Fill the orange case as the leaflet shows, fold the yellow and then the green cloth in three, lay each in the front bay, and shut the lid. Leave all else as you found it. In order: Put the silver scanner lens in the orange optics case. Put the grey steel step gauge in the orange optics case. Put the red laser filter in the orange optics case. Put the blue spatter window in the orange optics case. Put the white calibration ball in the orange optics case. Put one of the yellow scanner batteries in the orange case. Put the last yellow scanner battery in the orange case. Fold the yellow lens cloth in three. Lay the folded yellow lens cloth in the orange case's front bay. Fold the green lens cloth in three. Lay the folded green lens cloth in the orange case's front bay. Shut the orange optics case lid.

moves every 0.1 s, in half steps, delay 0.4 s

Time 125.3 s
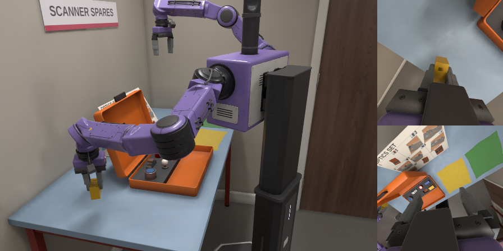C520 R469534615500600500565500576094e547492586 L417626453497599514598500519029e489559402

hold
hold
L521498517500504500500 B500500500
L547496535498508499500
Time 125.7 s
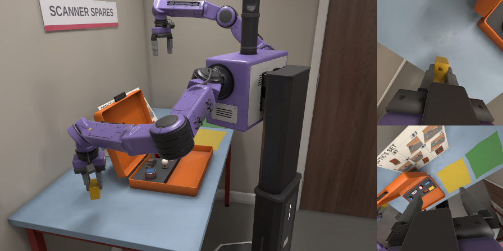C520 R468535615500600500565500576094e547492586 L417626453497599513598500520029e489559402

L577494555496514499500
L598492569496516499500
L607492584496520499500e510494495
L606494594496520499500e493494502
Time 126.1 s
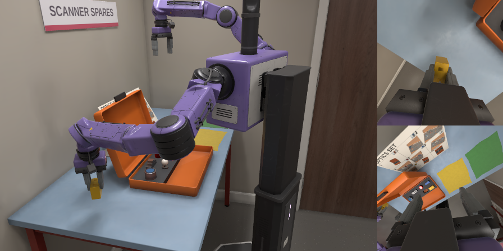C520 R468535615500600500565500576094e547492586 L418626454497599514598500519029e489559402

L597496605496518499500
L585496614498516499500
L574496620500516500500
L566496626503514499500
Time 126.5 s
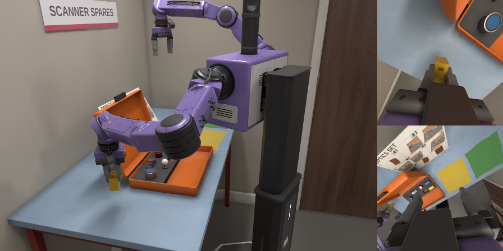C520 R469535615500600500565500576094e546492586 L433625466498599511600500509029e492558401

L560496630503514499500
L557496633501514498500
L557498631500514500500
L560498630500514500500
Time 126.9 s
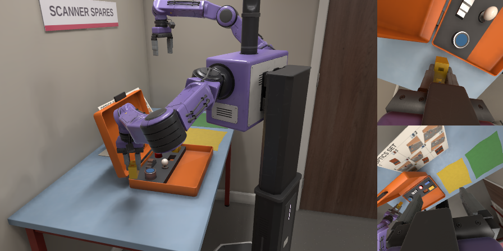C520 R469535615500600500565500576094e547492586 L447625485500600510600500500029e484555404

L565500627502514501500
L569500627503516499500
L575500625503518499500e433464665
L578500622503518499500
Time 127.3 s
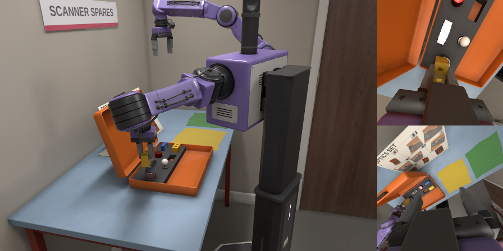C520 R469535615500600500565500576094e547492586 L455625506501600509600500492029e462547418

L579504620503520499500
L575514612503518499500
L558534588503514499500e495514626
L539552560e500532590
